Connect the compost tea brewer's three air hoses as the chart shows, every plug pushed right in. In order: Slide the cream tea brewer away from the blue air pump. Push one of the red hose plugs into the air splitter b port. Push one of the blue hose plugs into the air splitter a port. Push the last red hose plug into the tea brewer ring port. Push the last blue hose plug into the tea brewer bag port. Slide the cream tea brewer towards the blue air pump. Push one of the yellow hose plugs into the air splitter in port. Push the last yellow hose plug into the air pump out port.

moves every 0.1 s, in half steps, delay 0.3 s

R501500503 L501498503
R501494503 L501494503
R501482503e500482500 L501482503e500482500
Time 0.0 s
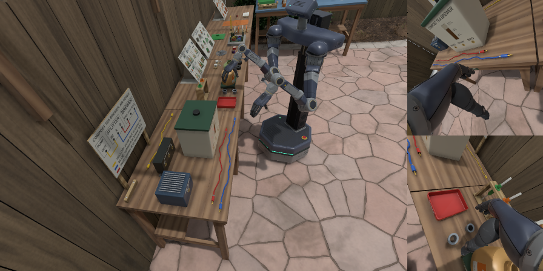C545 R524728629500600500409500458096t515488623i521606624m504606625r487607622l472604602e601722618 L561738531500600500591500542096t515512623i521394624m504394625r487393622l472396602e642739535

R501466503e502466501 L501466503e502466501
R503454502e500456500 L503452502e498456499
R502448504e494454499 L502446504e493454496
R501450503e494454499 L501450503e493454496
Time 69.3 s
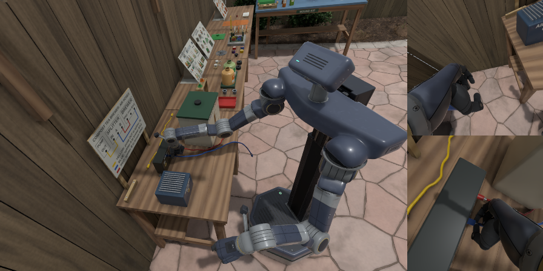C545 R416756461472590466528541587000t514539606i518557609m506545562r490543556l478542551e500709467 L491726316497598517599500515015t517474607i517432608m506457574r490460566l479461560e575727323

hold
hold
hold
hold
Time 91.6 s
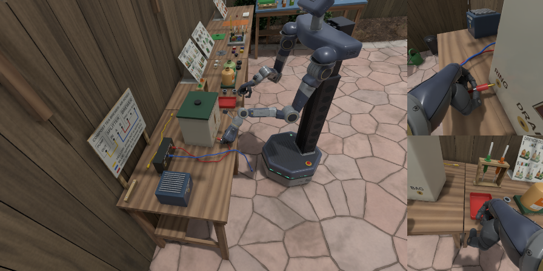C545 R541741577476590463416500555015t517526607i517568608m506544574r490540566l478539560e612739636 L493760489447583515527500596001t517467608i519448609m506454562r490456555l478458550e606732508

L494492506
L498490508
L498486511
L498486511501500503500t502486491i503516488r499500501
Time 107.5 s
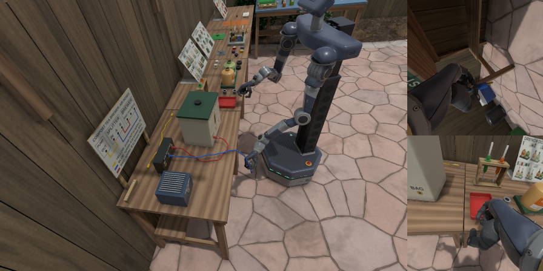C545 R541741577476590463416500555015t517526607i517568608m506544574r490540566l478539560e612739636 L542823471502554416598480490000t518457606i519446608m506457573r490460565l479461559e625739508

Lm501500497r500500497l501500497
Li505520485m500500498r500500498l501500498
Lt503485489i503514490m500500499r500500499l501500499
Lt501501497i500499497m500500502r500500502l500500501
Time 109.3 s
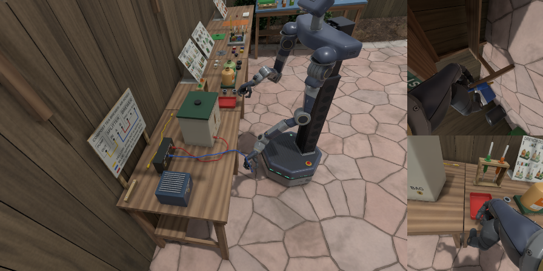C545 R541741577476590463416500555015t517526607i517568608m506544574r490540566l478539560e612739636 L542823471502554416598480490015t517474606i517432608m507457574r490460566l479461560e625739508

L503500499495504501500
L503498499
hold
hold
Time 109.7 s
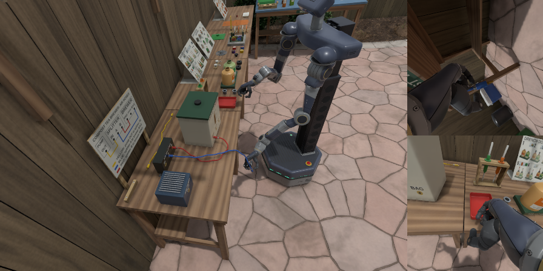C545 R541741577476590463416500555015t517526607i517568608m506544574r490540566l478539560e612739636 L542824471497548412598482487015t517474606i517432608m507457574r490460566l479461560e624738508

hold
hold
L502500501496500500500t500495500i500505500
L501500498494500499500
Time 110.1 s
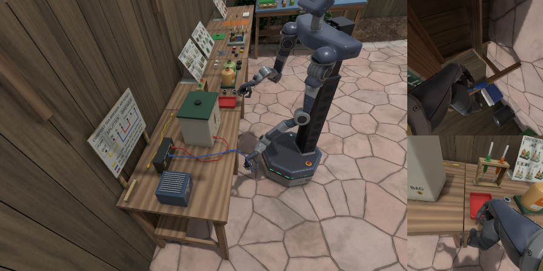C545 R541741577476590463416500555015t517526607i517568608m506544574r490540566l478539560e612739636 L542823471496547412598483487015t517474606i517432608m507457574r490460566l479461560e624738508

L498500499493500496500i500505500
L499500497493498496500i500505500
L500498500496500500500t500499500i500505500
Lt500498500i500505500
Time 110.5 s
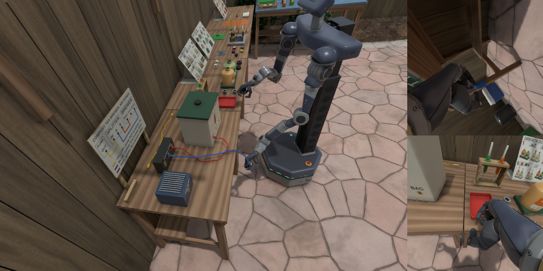C545 R541741577476590463416500555015t517526607i517568608m506544574r490540566l478539560e612739636 L542824470497544410597481487009t517470607i518436608m507457574r490460566l479461560e623738508

L502498501500500500500t500497500i500505500
Lt500496500i500505500
Lt500498500i500503500
Lt501494496i501507495m500500499r500499499l500500499
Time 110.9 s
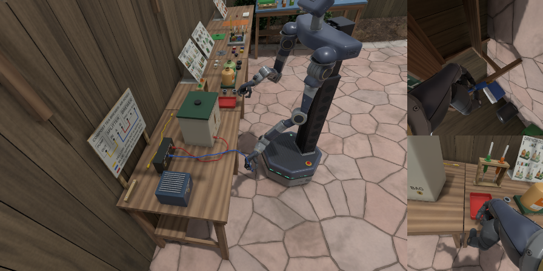C545 R541741577476590463416500555015t517526607i517568608m506544574r490540566l478539560e612739636 L541824470497542409597480488004t517468607i518442608m507457574r490460566l479461560e621738508

Lt502486491i503513490m500500497r500500497l500500497
Lt503479487i505520486
Lt502482490i504517489m500500497r500500497l501499497
Lt502487494i503513493m500500497r500500497l501499497
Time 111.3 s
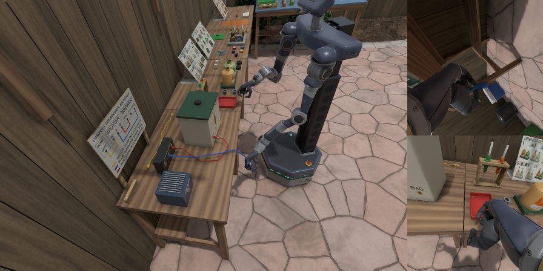C545 R541741577476590463416500555015t517526607i517568608m506544574r490540566l478539560e612739636 L541824470498542409597480488000t517466606i519444608m507457573r490460565l479461559e620737508

L502498501t501490496i502510495m500500497r500500497
L504494505503498499500m500500497r500500497l500500498
L505486510507496500500t501489495i502511494m500500497r500500497l500500498
L507476516513494501500e539508501
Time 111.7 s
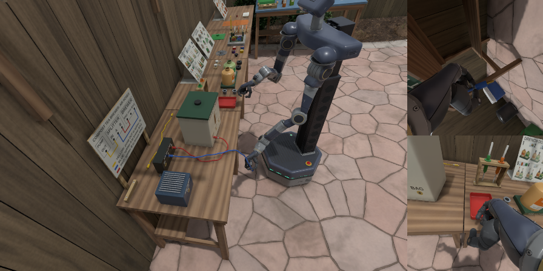C545 R541741577476590463416500555015t517526607i517568608m506544574r490540566l478539560e612739636 L541824470498542409597480488000t518465606i519445607m507457569r490460561l479460555e620737508

L508466521518490501500m500500497r500499498l500499498e547510507
L510458530522488502500
L511450535527486502500
L512444538530484504500m500499499r499499499l500499499
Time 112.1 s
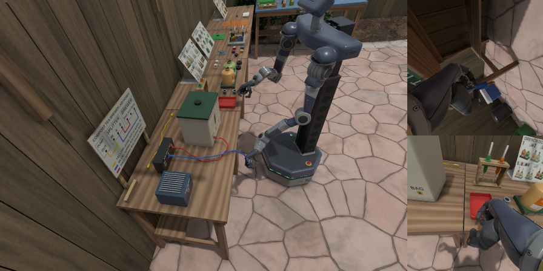C545 R541741577476590463416500555015t517526607i517568608m506544574r490540566l478539560e612739636 L543820473501549413598481490000t518465606i521445608m507457566r491460558l479460553e626739508

L514442539532484505500t502486493i500514492
L514442539532484505500t502484491i500516490m500499499r499499499
L511442540530484504500t503481489i502518488m500499499r500498499
L508444540530484504500t503479487i504519486
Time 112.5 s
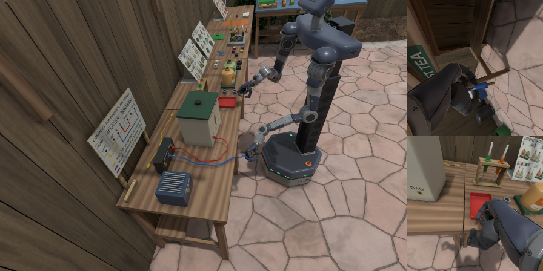C545 R541741577476590463416500555015t517526607i517568608m506544574r490540566l478539560e612739636 L546809483509569429599485499000t517465606i521445608m507456564r490459557l478458551e640741517

L504446540531482507500t503477485i504521484
L499448539530482509500t504476484i505522483
L496448537530482509500t504477485
L496448537530480509500
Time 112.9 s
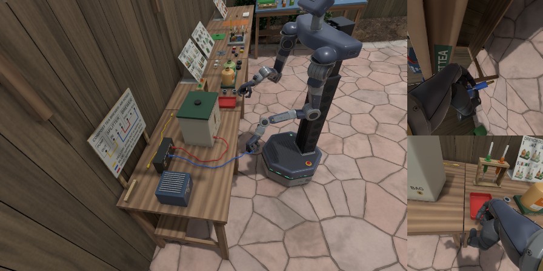C545 R541741577476590463416500555015t517526607i517568608m506544574r490540566l478539560e612739636 L548798491513583446599488506000t517465606i519446608m507455563r490457556l478458551e643741520

L493448538529480510500t503479487i504520486
L492450540529482510500
L493450538528482512500t502483491i503516490m500500499r500499499l500500499
L493448538529480513500t502488494i502512493l500499499
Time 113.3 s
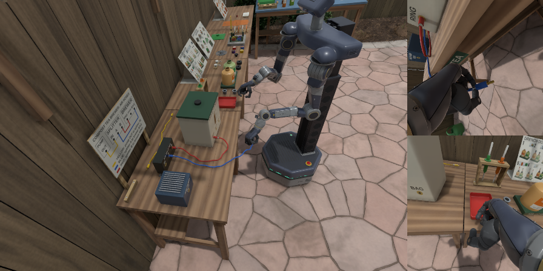C545 R541741577476590463416500555015t517526607i517568608m506544574r490540566l478539560e612739636 L547787501513594469598493519000t517464606i519446608m507455563r490457556l478458551e644741520

L495450539529480513500t502489494
L492452537524482515500t502488494i502512493
L487454537522480514500
L482460534522476514500
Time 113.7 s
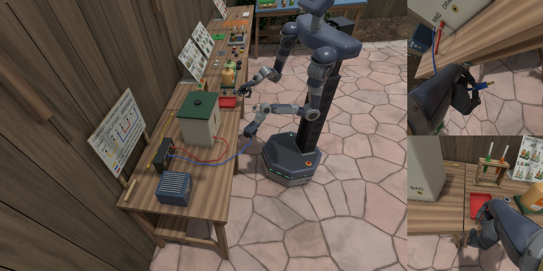C545 R541741577476590463416500555015t517526607i517568608m506544574r490540566l478539560e612739636 L544776510506599492595497532000t517465606i519445608m507455562r490456555l478458550e643741519

L477464530518474513500
L471470529514472511500
L465472528513468510500m500500501r499501501l500501501
L463476527512466507500
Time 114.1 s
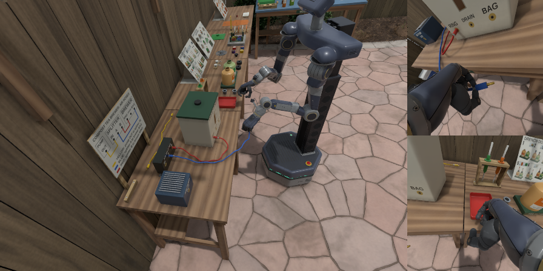C545 R541741577476590463416500555015t517526607i517568608m506544574r490540566l478539560e612739636 L540767519496599509588500547000t516465606i519445608m507455562r490456555l478457550e641741518

L462478524509466508500
L461480521508466510500e438486479
L461484518508466510500
L459488513506466509500
